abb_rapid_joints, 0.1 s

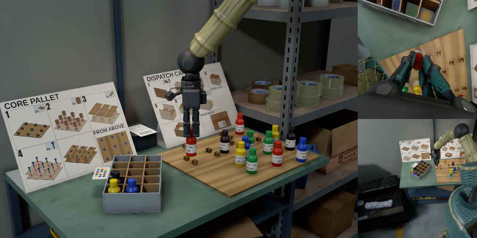R joints 133 4 3 95 -8 -39 -16, 797 -227 163, -1 0 -100, 36 -93 0, 20. Torso joints 731. Base. Camera 368 1042 670, 33 -88 -33, -94 -35 0
MoveAbsJ [133.2,3.7,3.1,95.0,-7.9,-39.3,-15.6], vmax, fine, tool0;
g_MoveTo 19.5;
Set_torso [730.6];
Set_base [0.0,0.0,0.0];

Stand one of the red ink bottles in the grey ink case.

MoveAbsJ [130.7,1.1,5.0,88.5,-6.7,-43.1,-13.9], vmax, fine, tool0;
g_MoveTo 14.6;
